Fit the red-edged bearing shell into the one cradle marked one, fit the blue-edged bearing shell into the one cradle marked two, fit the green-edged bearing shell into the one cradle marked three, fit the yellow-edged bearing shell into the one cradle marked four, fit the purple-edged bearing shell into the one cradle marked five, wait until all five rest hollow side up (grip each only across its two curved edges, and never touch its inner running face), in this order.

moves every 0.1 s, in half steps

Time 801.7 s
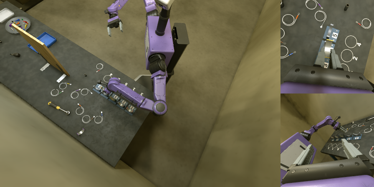C567 R468704460517511402410542489094e517669567 L450753360458589519541500591019e548703310

L521524466500524498500
L509528480
L503520491
L499510496
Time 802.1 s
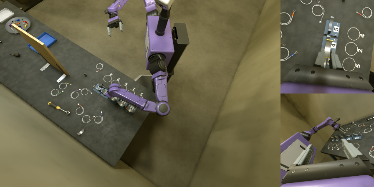C567 R468704460517511402410542489094e517669567 L454758355462589524553499585019e553706310

hold
hold
hold
hold
hold
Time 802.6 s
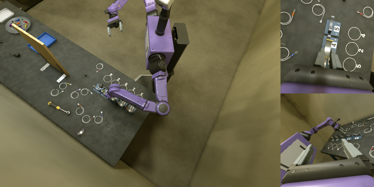C567 R468704460517511402410542489094e517669567 L454758354462589524553499585019e553706310

L489512508
L478526516500502502500
L473538519
L476542516
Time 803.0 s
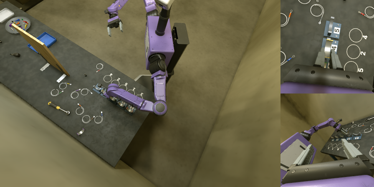C567 R468704460516511402410542489094e517669567 L451762357462589524553500585019e548703310

L486540511
L494534503
L498526500
L500520500
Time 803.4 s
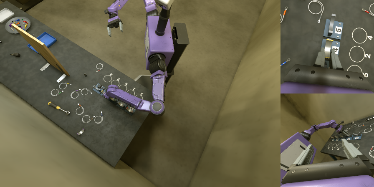C567 R468704460516511402410542489094e517669567 L449769358462589525553500585019e544701309

hold
L500504500
hold
hold
L500502500498500500535
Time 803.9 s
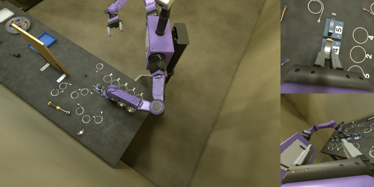C567 R468704460517511402410542489094e517669567 L449770358461589525553500585019e543700309

hold
hold
hold
hold
hold
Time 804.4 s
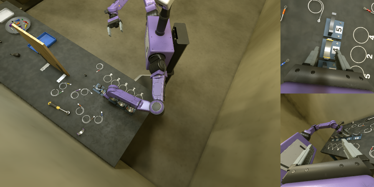C567 R468704460517511402410542489094e517669567 L449771358461589524553501585054e543700309

L504476497
L505452491500498500500
L494430475502490500500
L479426461502480500500
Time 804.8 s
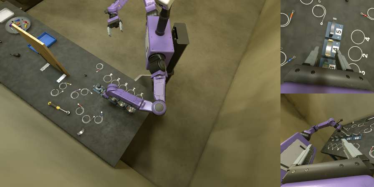C567 R468704460517511402410542489094e517669567 L448761355460589523550500587054e546702309

L459438448500470502500
L443456443500462502500
L435478440500458502500
L431488441500456502500
